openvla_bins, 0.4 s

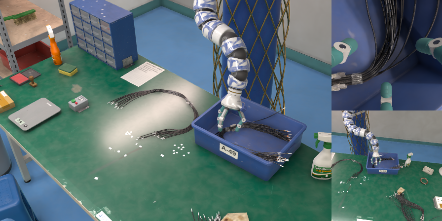R 266 71 1946, -20 94 29, -98 -21 2, 85, tips 0 -51 147, 44 25 146, -44 24 147. Camera 1364, -6 -78 -62

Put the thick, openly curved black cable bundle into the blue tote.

118 69 94 121 129 136 151 128 128 128 128 128 128 126 129 128
